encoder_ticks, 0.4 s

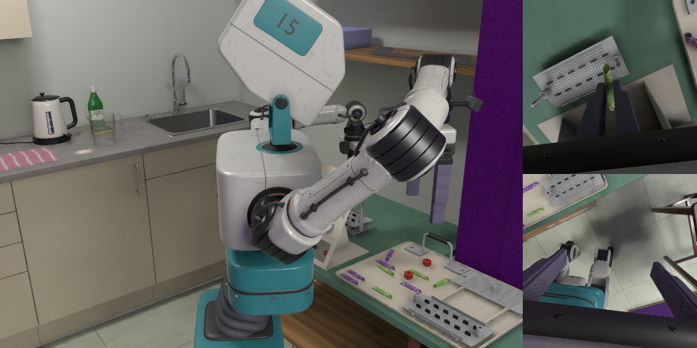R joints 144 37 -106 105 -44 98 -115, 342 -147 406, 0 0 -100, 0 -100 0, 128. L joints 103 91 -98 92 -90 94 16, 367 561 169, 0 0 -100, 25 -97 0, 12. Torso joints 378. Base. Camera -27 -1095 821, 5 94 -34, 100 -6 -2
3690,2464,847,3241,1545,3158,743,128,3218,3080,930,3100,1027,3122,2235,12,378,0,0,2048

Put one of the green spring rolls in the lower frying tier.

3695,2461,846,3233,1549,3163,740,128,3278,3126,882,2946,995,3131,2198,12,374,0,0,2048
